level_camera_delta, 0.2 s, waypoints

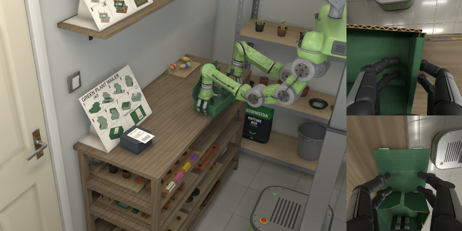R 374 1268 2251, -19 97 -14, 82 8 -57, 56, tips 18 -36 146, 18 36 146, -18 37 146, -18 -36 146. L 212 1293 2037, 0 100 2, -54 2 -84, 24, tips 18 23 144, 18 -17 142, -18 -19 142, -18 22 145. Base. Camera 1306, 1 55 84, 100 -2 0

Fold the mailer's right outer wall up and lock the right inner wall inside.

R531499524514508506501i500500500m500499500r500499501 L505515498497500500486t500492499i500504500m500505500r500489497
